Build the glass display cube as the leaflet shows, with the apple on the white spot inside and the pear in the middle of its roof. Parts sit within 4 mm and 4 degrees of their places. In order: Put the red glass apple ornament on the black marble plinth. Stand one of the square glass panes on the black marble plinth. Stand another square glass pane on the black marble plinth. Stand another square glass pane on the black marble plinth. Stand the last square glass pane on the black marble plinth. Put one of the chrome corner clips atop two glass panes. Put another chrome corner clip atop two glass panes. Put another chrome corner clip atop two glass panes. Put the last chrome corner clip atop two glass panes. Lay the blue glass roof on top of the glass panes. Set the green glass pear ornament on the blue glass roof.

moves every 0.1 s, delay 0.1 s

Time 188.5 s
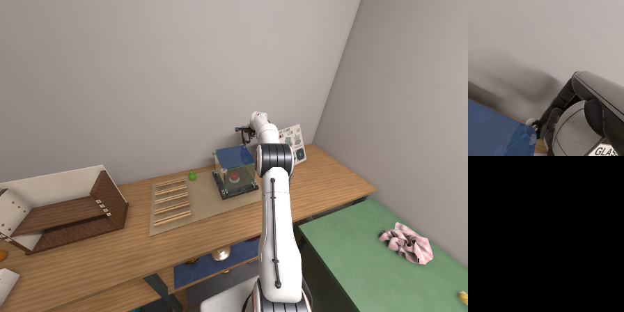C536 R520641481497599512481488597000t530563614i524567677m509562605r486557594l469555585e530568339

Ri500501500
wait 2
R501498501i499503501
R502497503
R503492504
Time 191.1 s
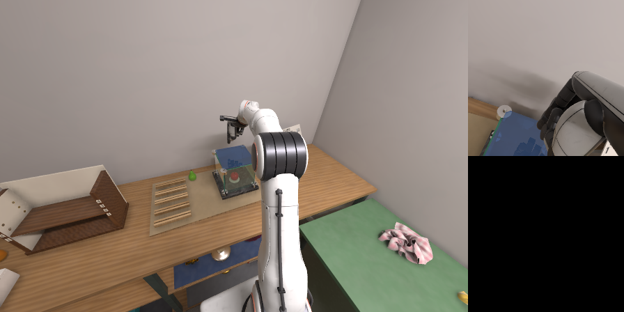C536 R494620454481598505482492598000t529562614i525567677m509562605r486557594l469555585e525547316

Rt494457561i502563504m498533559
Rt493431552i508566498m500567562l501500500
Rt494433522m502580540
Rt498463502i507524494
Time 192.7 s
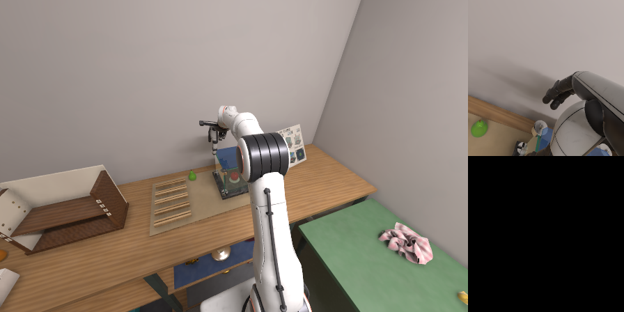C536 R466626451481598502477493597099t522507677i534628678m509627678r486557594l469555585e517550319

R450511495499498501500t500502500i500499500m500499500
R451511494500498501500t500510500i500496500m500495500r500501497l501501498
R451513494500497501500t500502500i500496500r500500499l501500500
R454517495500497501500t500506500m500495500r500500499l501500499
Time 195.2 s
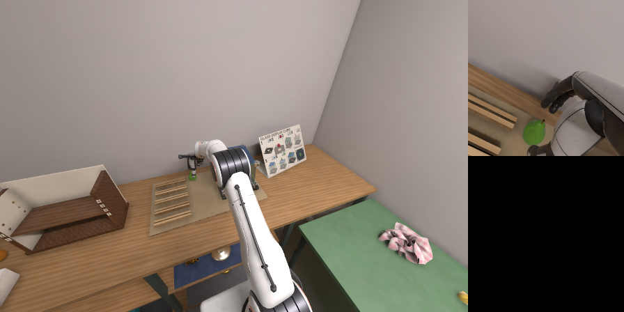C536 R430676448479598495465497594078t522517677i533616678m509617678r486557594l469556585e499572336

R499523501
R500517500
R500508499
R501502499
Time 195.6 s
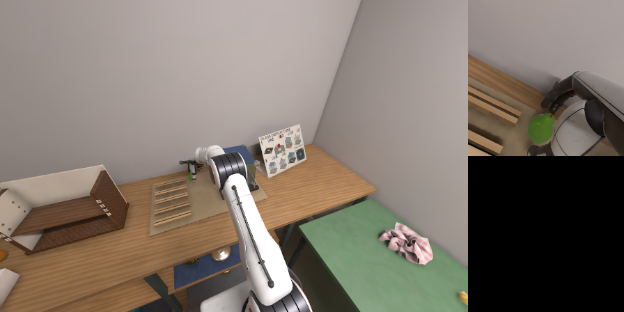C536 R429686449479598495465497594078t522517677i533616678m509617678r486557594l469556585e497577339

hold
hold
Rt500505500i500495500m500495500
hold
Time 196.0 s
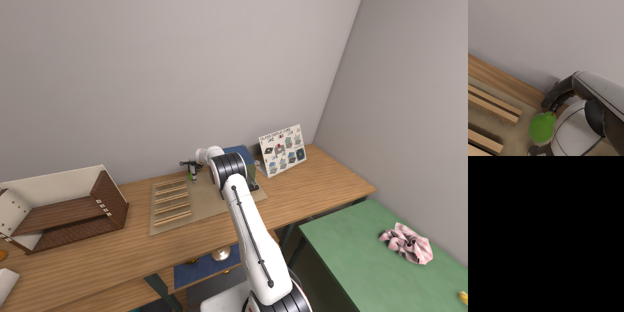C536 R429687449479598496465497594078t522517677i533616678m509617678r486557594l469556585e497577339

Ri500495500m500495500
Rt500504500i500495500m500495500
Rt499504500i500495500m500495500
Ri500495500m500495500
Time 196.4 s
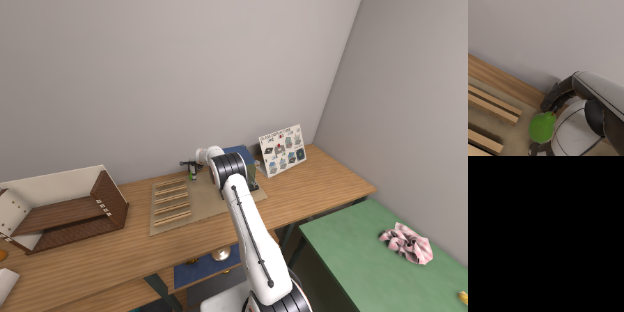C536 R429687449479598496465497594065t522523677i533609678m509610678r486557594l469556585e497577339

Rt500504500i500495500m500495500
Rt500504500i500495500m500495500
Rt500504500i500495500m500495500
Rt500504500i500495500m500495500
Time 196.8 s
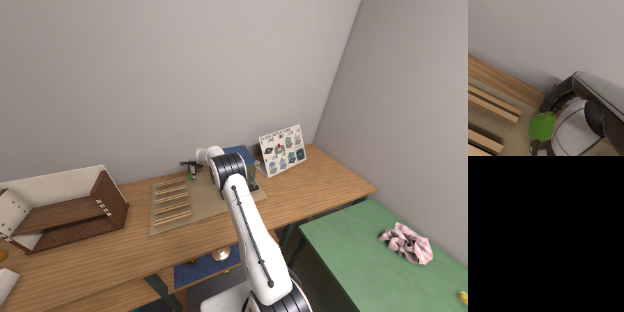C536 R429687449479598496465497594054t521527677i533603678m509603678r486557594l469556585e497577339

Rt500500499i500495500m500495500
Rt500499500i500495500m500495500
Rt500499500i500495500m500495500
Ri500495500m500495500
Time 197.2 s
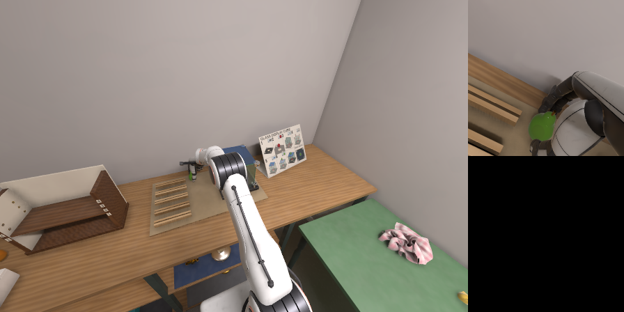C536 R429687449479598496465497594048t521527677i533596678m509597678r486557594l469556585e497577339

Ri500495500m500495500
Ri500499500m500495500
Rt500508499i500497499m500498499r500500499l501500499
Rt501516498i499495498m500497498r500500496l501501496
Rt501521496i499492498m500494497
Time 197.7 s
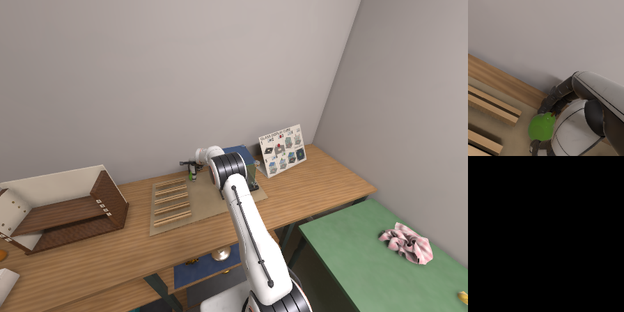C536 R429687449479598496465497594044t521528677i534593678m509593678r486557593l470556584e497577339

Ri499492498r500500496l501501496
Rt501519496i499490497m500491497r500500496l501501497
Rr500500496l501501497
R501492500r500501496l500501497
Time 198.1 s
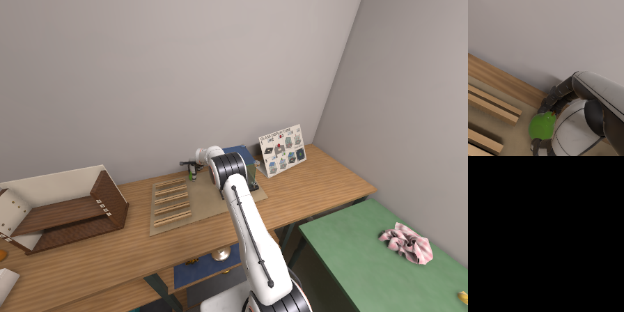C536 R429687449479598496465497594042t521530676i534593678m509593678r486557588l470557579e497577339

R501480499t502519497i498490498r500501496l500501497
R501466499
R501455499500501500500r500501496l500501497
R501450499500503500500
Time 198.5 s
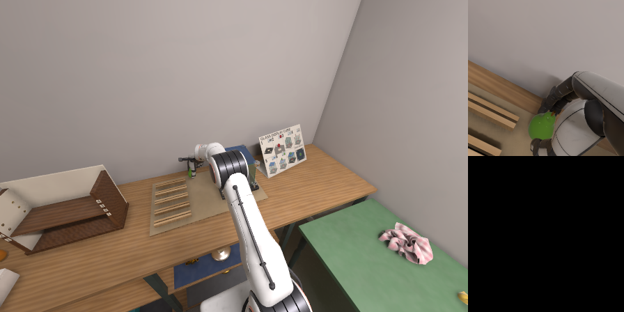C536 R429677449479598496465496594042t521530677i534593678m509593678r486558584l469558576e498574337

R501449499500503500500r499501497l500501497
R501448499499503500500
R502446500499503499500r499502498
R502447500500503499500
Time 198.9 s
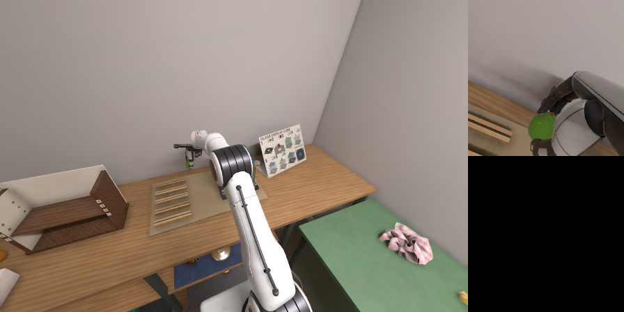C536 R429655449478598497470496595042t521530677i533593678m509593678r486559580l469559573e500566331

R502446499500503500500
R510451498500503500500
R523458498500503500500
R536469497499503500500
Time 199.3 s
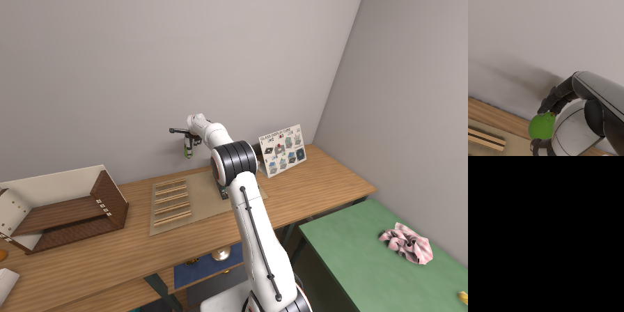C536 R432634449479598498475496597042t521530677i533593678m509593678r485560579l469559572e502560327

R545482495499503500500
R550491495500503500500
R551494495500503500500
R552494495499503499500
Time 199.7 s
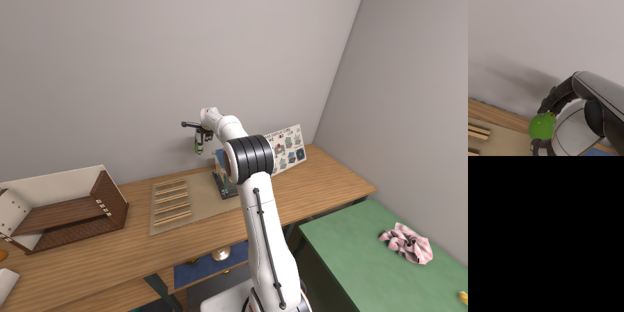C536 R451628448478598500479496598042t521530677i533593678m509593678r485560579l469559572e510552320

R552494495499503499500
R550493495499503500500
R550493494499503500500
R550494494499502499500
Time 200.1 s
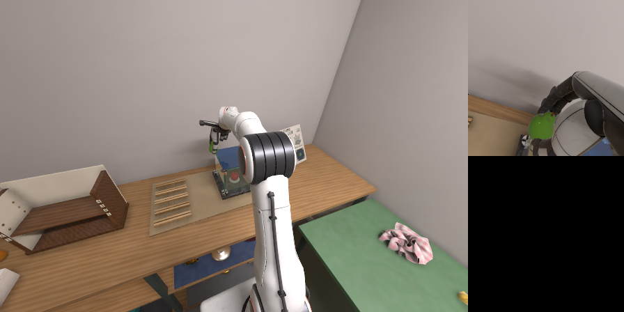C536 R473625446478597500484496599042t521530677i533593678m509593678r485560579l469559572e518547315

R551494494500503499500
R548495495500503499500
R545497495499502499500
R536501496499502500500
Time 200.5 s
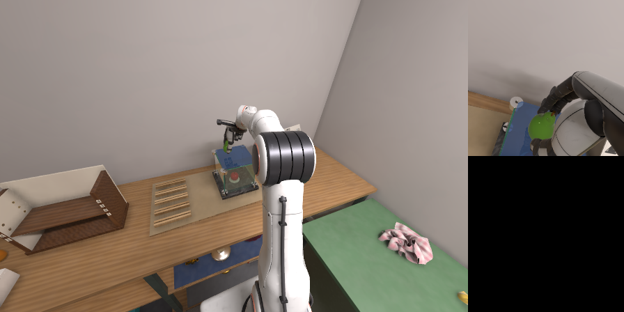C536 R494624444478598501488496599042t521530677i533593678m509593678r485560579l469559572e524543310

R521507498
R509509498
R503506499t503519496r500501500
R501500499
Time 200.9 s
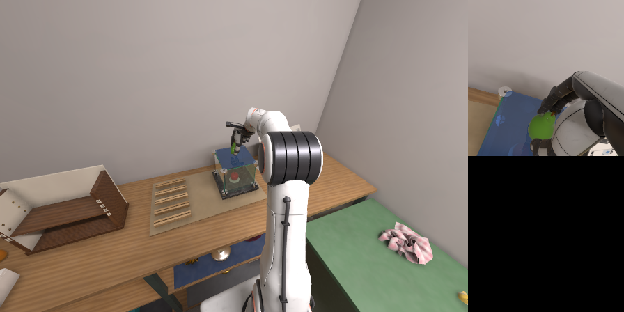C536 R503627444478598501490497599042t521530677i533593678m509593678r485560579l469559572e527543309

hold
hold
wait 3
R500499498
hold
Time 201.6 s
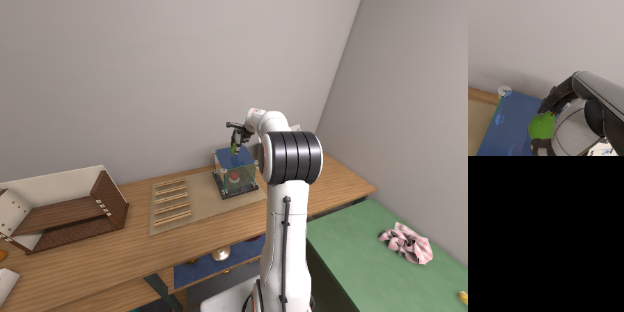C536 R503627444478598501490497599042t522530677i533593678m509593678r486561580l469559572e527543309

hold
hold
R500500499
R499502500
R499504500
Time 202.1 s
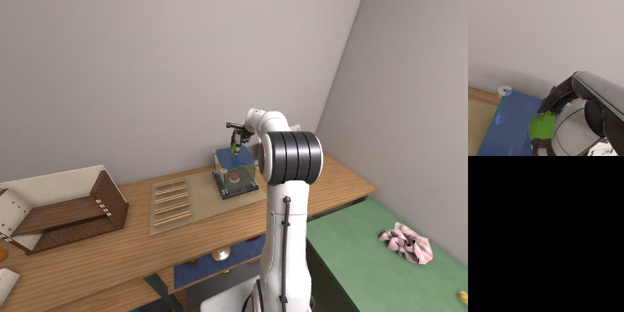C536 R503628444478598501490497599042t522530677i533593678m509593678r486561580l469559572e527543309

R499504500
R500504499
R501503499
R501504498
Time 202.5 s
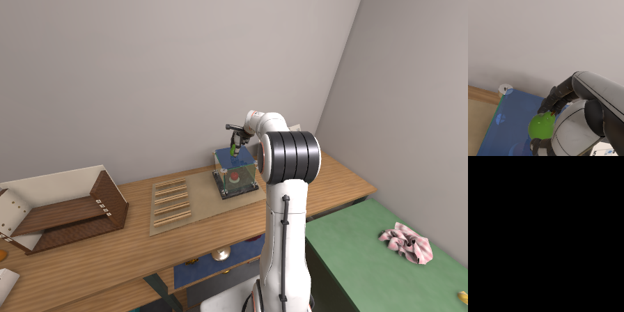C536 R502630444478598501490497599042t522530677i533593678m509593678r486561580l469559572e527544310

R500504498
R500504499
R500498499
hold
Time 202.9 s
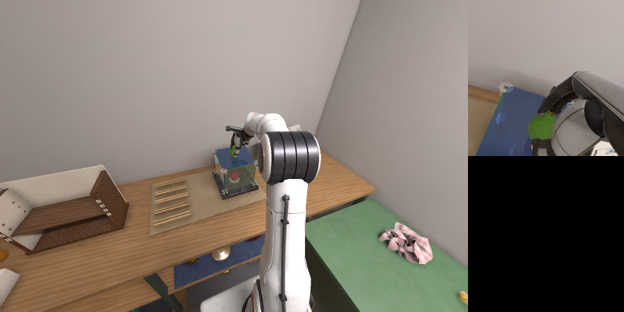C536 R502631444478598501490497599042t522530677i533593678m509593678r486561580l469559572e527544311

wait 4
R501499499t501516497i499492498m500494498
R501500499t500506499i500497499m500498499
Rt500499500i500501500m500501500
Rt500499500i500501500m500501500
Rt500498500i500502500m500502500
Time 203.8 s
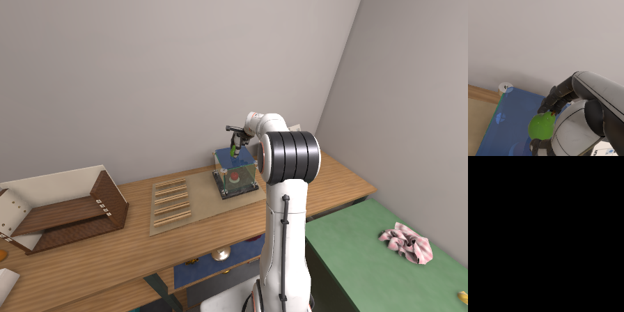C536 R502631444478598501490497599045t522528677i534594678m509594678r486561580l469559572e527544311

Rt500498500i500502500m500502500
R500499499t500496500i499506500m500506500r500499501l500499501
R500496499t500492500i500514500m500513500r500499502l501498505
R501486498t500490500i500516500m500516500r500497509l500498504
R503474498t500494500r500498506l501498508
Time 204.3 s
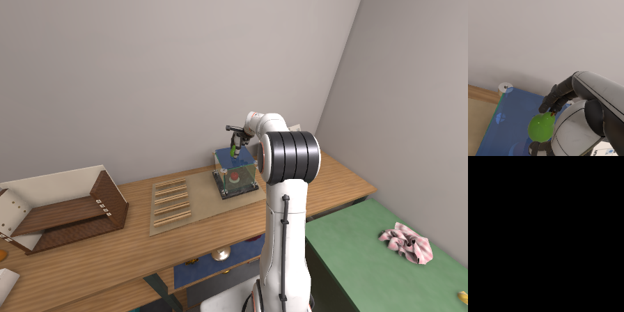C536 R502631444478598501490497599061t522522677i534605678m509604678r486560582l469558575e527544311

R504462498t500499500m500506500r500499504l501499505
R504455498t500502500r500500503l501500504
R503454494l501500502
R505457489r500500503l500500502
